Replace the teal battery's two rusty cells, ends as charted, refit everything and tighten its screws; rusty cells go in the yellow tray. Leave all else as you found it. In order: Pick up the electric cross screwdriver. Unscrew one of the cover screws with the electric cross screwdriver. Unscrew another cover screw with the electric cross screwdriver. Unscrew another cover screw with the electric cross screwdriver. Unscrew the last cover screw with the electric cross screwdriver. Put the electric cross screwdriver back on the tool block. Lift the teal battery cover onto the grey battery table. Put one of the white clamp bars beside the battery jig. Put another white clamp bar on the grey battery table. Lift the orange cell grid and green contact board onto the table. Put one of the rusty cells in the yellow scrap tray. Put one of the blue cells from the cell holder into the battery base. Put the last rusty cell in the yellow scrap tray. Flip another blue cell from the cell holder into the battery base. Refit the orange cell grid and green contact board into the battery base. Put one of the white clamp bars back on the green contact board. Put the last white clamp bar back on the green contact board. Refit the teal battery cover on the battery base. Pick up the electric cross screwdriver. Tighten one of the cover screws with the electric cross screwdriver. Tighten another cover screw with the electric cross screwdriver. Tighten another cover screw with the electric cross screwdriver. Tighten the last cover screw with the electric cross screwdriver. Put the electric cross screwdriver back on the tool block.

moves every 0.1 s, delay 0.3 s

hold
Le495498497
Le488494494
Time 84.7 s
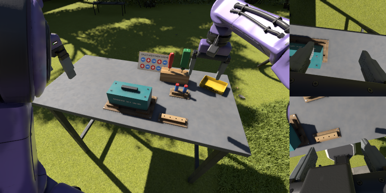C545 R559577355500600500595500469094e566532272 L425567343500600500405500531094e469508272 E519545

Le483492491
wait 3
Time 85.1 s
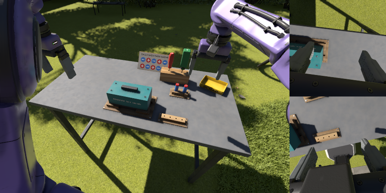C545 R559577355500600500595500469094e566532272 L425567343500600500405500531094e467508271 E519545

hold
hold
hold
hold
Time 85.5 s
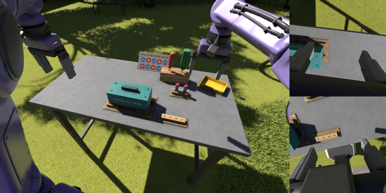C545 R559577355500600500595500469094e566532272 L425567343500600500405500531094e464506269 E519545

B505500506
B515500518
L500500501 B528501535
R499502504 L499502503 B540502550
R498503505 B551503562
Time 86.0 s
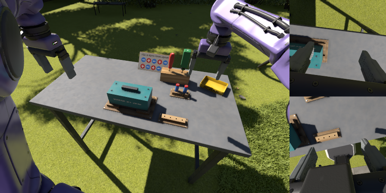C545 R559576356500600500595500469094e566532272 L425567344500600500405500531094e464506270 E519545

B558504569
R498501502 B562504575
L499500500 B563504576
B561504574
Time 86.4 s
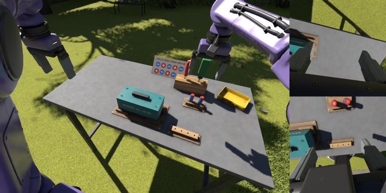C545 R559577355500600500595500469094e566532268 L425567343500600500405500531094e464506268 E519545

B556504569
R499499499 B548503559
B538502545
B526501530
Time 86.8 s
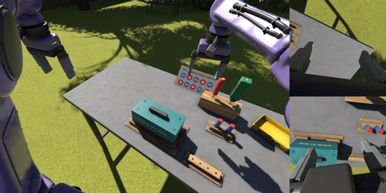C546 R559577355500600500595500469094e566532268 L424567343500600500405500531094e464506267 E519545

R502498496 L501498497 B513501515
R503498496 L502498498
R502498496
hold
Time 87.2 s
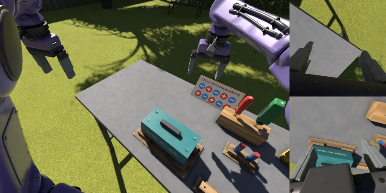C546 R559577355500600500595500469094e566532270 L424567343500600500405500531094e464506268 E519545

L500500500
hold
hold
hold
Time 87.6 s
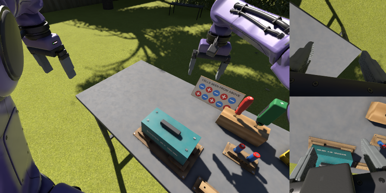C545 R559577355500600500595500469094e566532273 L425567344500600500405500531094e464506270 E519545

hold
hold
hold
B500500500
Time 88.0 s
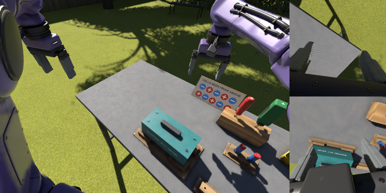C545 R559577355500600500595500469094e566532272 L425567343500600500405500531094e464506269 E519545

E487500
E464500
E441500
E434500
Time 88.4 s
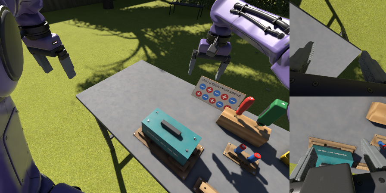C545 R559577355500600500595500469094e566532272 L425567343500600500405500531094e464506269 E519545

E450500
hold
hold
hold
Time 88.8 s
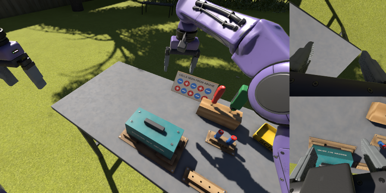C545 R531577365500600500599500489094e555532285 L402567325500600500401500511094e456506261 E507545

hold
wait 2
R516500497500503500472
R533501494500506500500
R556501490500510500500
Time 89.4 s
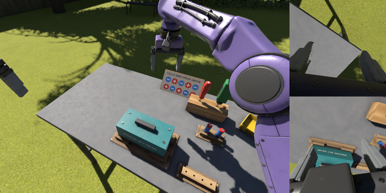C545 R522577366500600500600500496094e551532288 L396567318500600500400500504094e454506258 E503545

R570501486500512500500
R579501484500513500500
R582501484500514500500
R582502485500514500500
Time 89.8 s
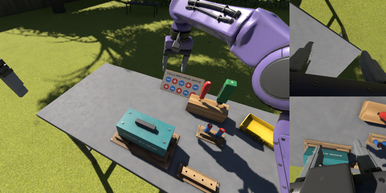C545 R534577364500600500599500489066e557527285 L396567318500600500400500504094e454506257 E503545

R581502485499514500500
R581502485499514500500e539495482
R578502485499514499500e537499484
R566502487500512499500e530501487
